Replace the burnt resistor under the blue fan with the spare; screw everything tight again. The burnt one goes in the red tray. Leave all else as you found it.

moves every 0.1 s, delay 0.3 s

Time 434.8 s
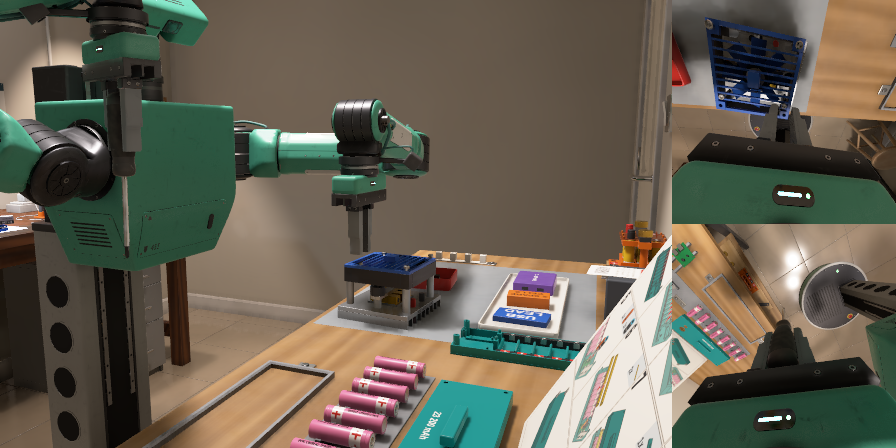C509 R436506428500600500429500570029e359478384 L510551490501600500449500414019e539512577

L500508501
L499504501500500501500
hold
hold
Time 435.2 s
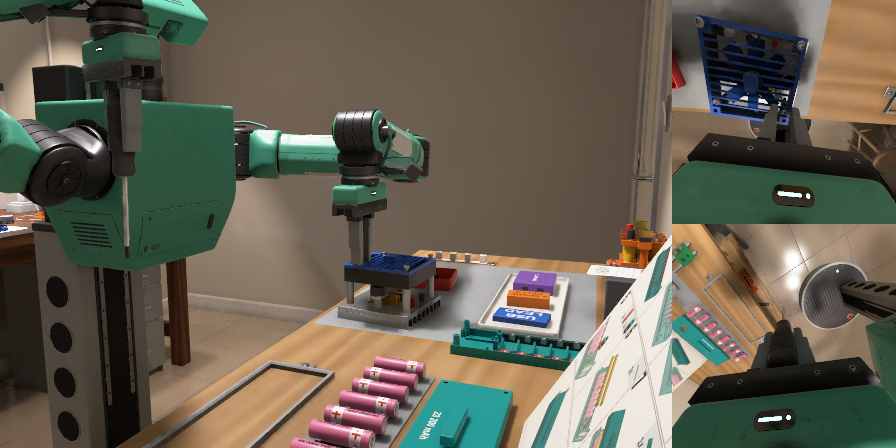C509 R436506428500600500429500570029e359478384 L510556490501600500449500414019e539515577

L500500501500500500482
hold
hold
hold
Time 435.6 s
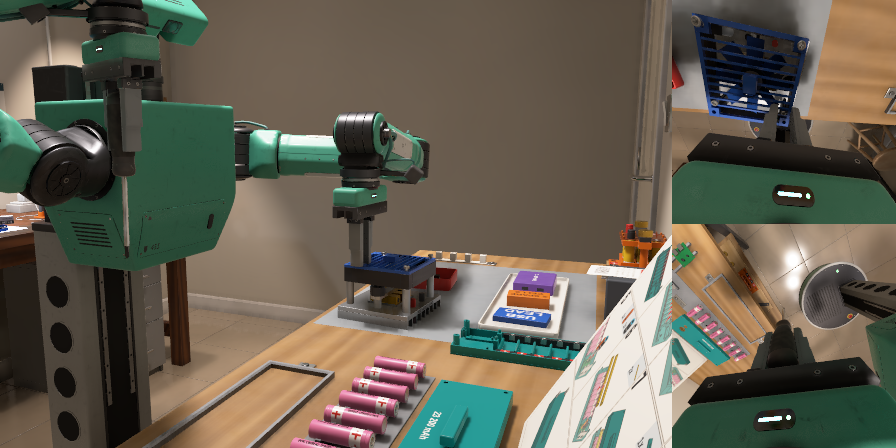C509 R436506428500600500429500570029e359478384 L510556490500600500449500414019e539515577

hold
hold
L499499501502500504500
L499499502504500509500
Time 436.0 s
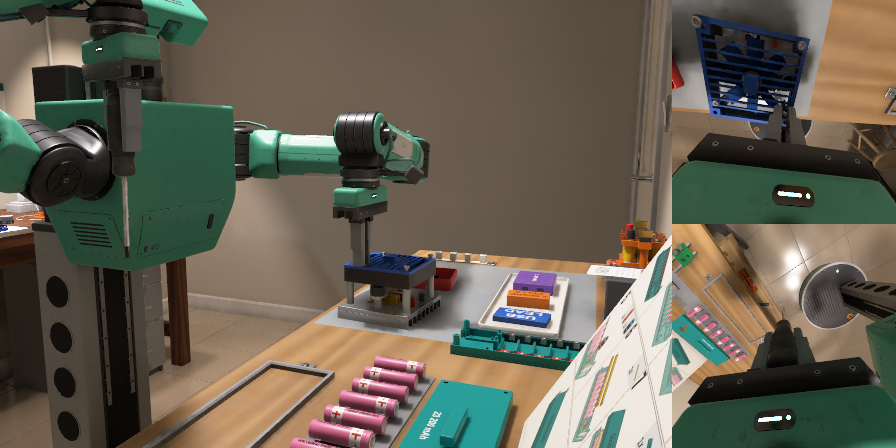C509 R436506428500600500429500570029e359478384 L510556490500600500449500414008e539515577

L499498502506500511500
L499497502506500509500e499493493
L499490501503500505500e500482496
L499483501e501480500
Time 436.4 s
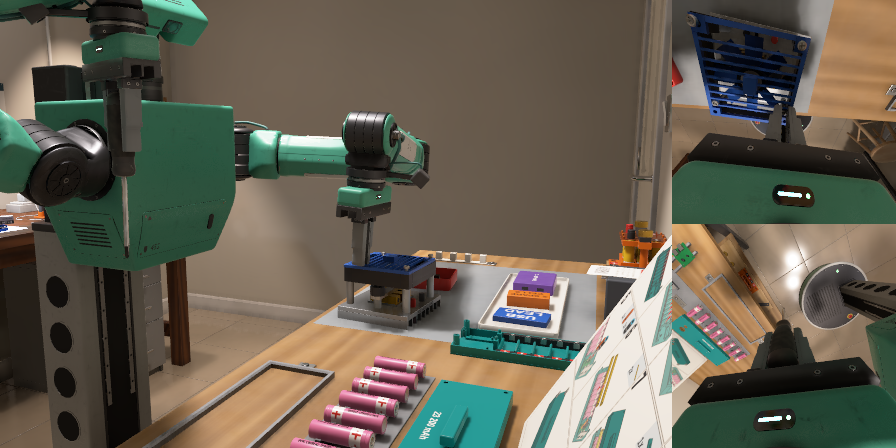C509 R436506428500600500429500570029e359478384 L510556490491599505449499414008e539516576

L499481502
L499481502
L496489502
L492497504
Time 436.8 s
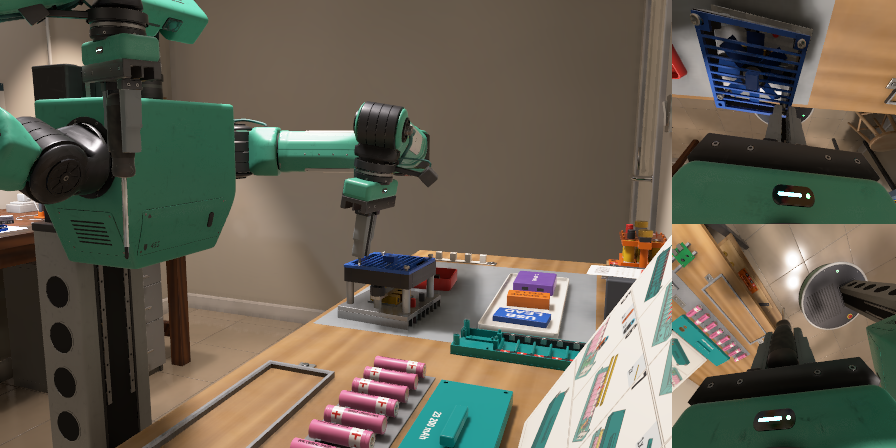C509 R436506428500600500429500570029e359478384 L510551490485598509449500414008e539511575

L489500505
L490500505
L494500503
hold
